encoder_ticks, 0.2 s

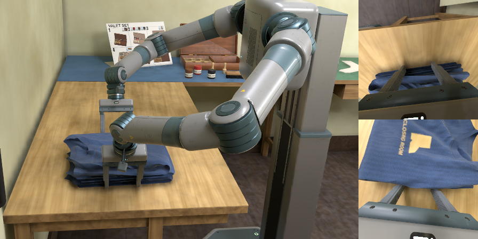R joints 62 35 -85 95 80 -60 -36, 587 -78 20, -1 42 -91, 100 4 0, 88. L joints 61 52 -85 99 87 -57 -46, 571 230 22, 2 -42 -91, 100 5 0, 88. Torso joints 777. Base. Camera 596 1400 710, -15 -92 -37, -99 14 5
2756,2449,1083,3130,2964,1362,1635,88,2742,2644,1085,3173,3043,1403,1521,88,777,0,0,2048

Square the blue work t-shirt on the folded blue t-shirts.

2755,2456,1085,3132,2974,1361,1619,88,2740,2649,1086,3171,3050,1402,1508,88,776,0,0,2048
